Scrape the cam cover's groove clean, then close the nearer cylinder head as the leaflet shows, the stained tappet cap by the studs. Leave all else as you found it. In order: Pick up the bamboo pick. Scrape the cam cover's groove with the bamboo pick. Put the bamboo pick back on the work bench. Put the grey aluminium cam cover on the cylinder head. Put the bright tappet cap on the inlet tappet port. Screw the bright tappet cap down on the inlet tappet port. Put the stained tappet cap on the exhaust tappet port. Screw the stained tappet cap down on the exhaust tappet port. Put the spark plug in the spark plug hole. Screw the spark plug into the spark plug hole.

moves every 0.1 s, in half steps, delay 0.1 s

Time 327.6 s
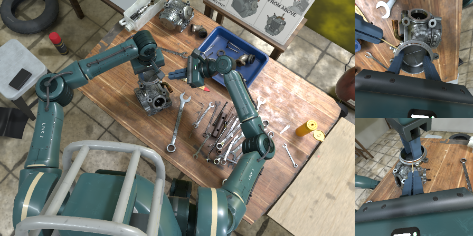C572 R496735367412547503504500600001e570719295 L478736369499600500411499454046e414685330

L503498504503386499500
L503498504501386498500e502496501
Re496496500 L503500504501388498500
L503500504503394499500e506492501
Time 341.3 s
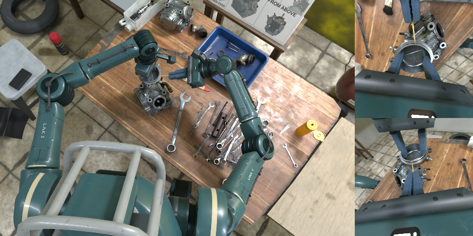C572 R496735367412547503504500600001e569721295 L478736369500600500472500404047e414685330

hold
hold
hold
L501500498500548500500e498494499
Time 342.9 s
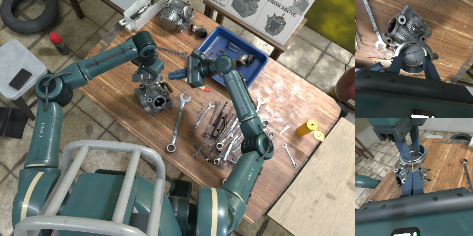C572 R496735366412547502503500600001e569720295 L478736368499600500422499562046e413686330

L502498497498620499500
L503498495498620499500
L501500494497620501500e498498499
L503500495499620502500
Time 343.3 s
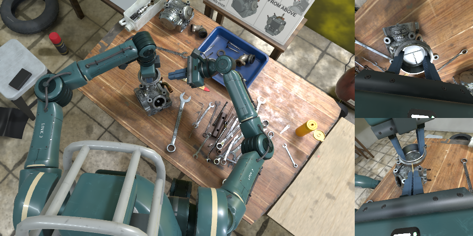C572 R496735366412547503503500600001e569720295 L477736368500600500497500600046e412686330

R497500501 L503498495500618500500
L503500495498618499500
L503500495497620501500e498498499
L503498495497620501500
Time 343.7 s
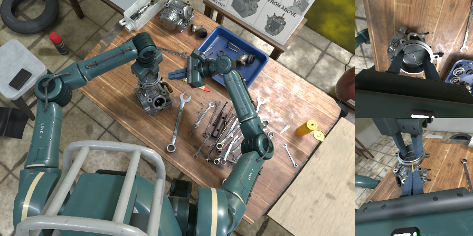C572 R496735366412547502503500600001e569720295 L477736367500600500574500567047e412686330

L503500495498620499500
L504502493498620499500
Re502502501 L504500493498620499500e500496500
L506498494498620499500
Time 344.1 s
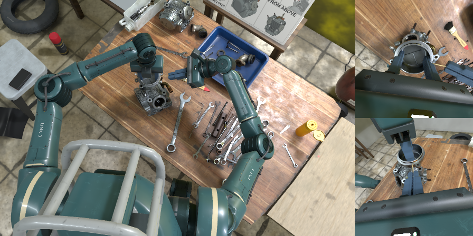C572 R496735366412547502503500600001e569719295 L477736366499600500599501487047e412687330

L505498496498610499500
R499500502 L505498496498572499500
hold
R497500501
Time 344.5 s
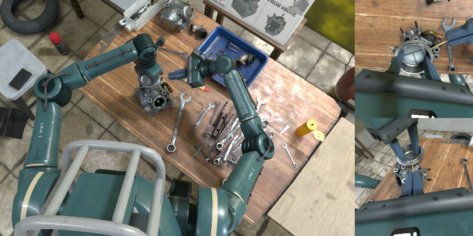C572 R496735366412547502503500600001e569719295 L478736366499600500566501425047e412686330

hold
L503500499500494500500
L503500499501454498500
R498500499e502502501 L502500501501408498500e500496500
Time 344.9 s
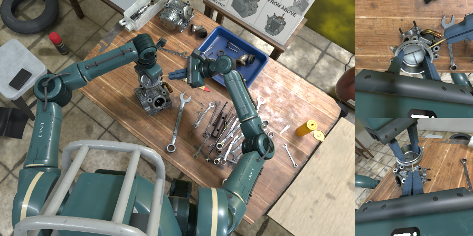C572 R496735367412547503503500600001e569719295 L478736366499600500566501425047e412686330

Re500508500 L499500506501384498500
L499500506502378501500
L500498504502380501500
L500498504503380499500e498494499
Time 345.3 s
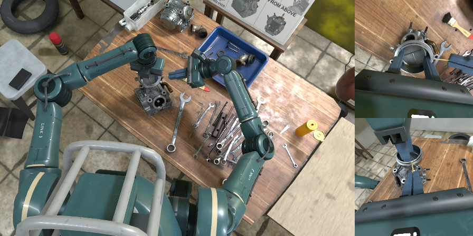C572 R496735367412547504504500600001e569720295 L478736366499600500600501491047e412686330

R497500498 L500498504503380499500
L500498504501380498500
L501500503501380498500e500500500
L501500503500380500500
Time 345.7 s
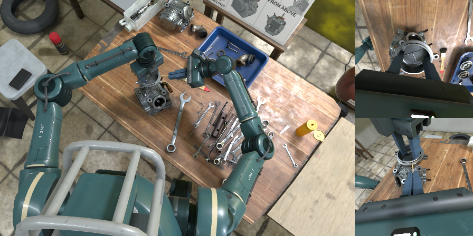C572 R496735367412547503504500600001e569720295 L478736367500600500570500572047e412686330

R497500498 L501498503500382500500
L503500504502382501500e501498498
Re499504502 L503500504503380499500
L503500502503380499500e504494500
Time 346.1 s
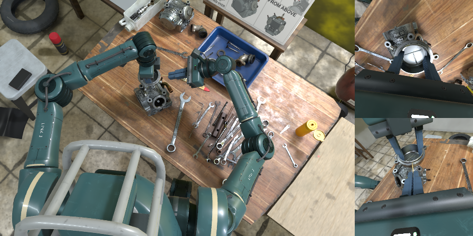C572 R496734367412547503504500600001e569719295 L478736367499600500489500599047e413686330

L503500502501380498500
L503494504501380498500
L503500502501380498500e504496500
L503500504501380498500
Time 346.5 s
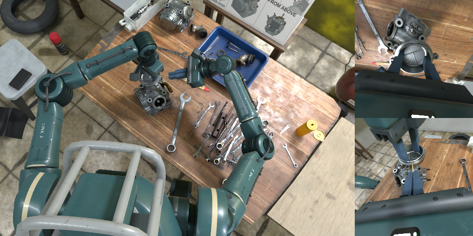C572 R496734367412547504504500600001e569720295 L478736368499600500416500554047e413686330

L503498504503380499500
R497500498 L503498504503378499500
L504500505501380498500e504498500
L504500505501388498500
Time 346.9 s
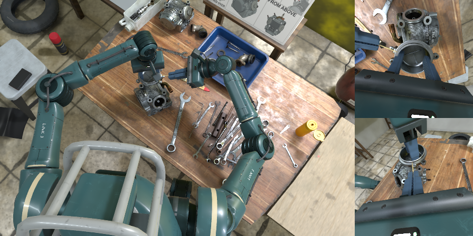C572 R496734367412547504504500600001e569720295 L478736368499600500405499469047e414686330

L501498503501430498500
L502500501501474498500
hold
hold
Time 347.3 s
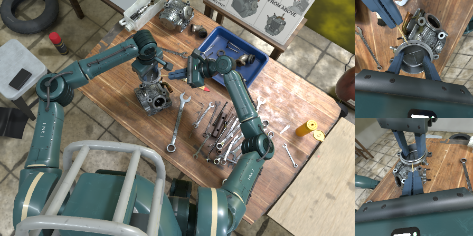C572 R496735367412547503504500600001e569720295 L478736369500600500434500425047e414685330

L502500497500542500500
L502500497500582500500
L501500494497600501500e498498499
L502498492497602501500
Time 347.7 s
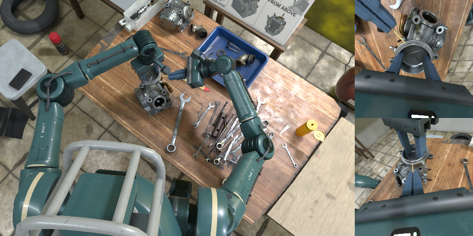C572 R496735366412547502503500600001e569720295 L478736369500600501416500445047e414686330

L502498492497604501500
L502500492497602501500
L501500494498602499500e496500500
L501500494498596499500
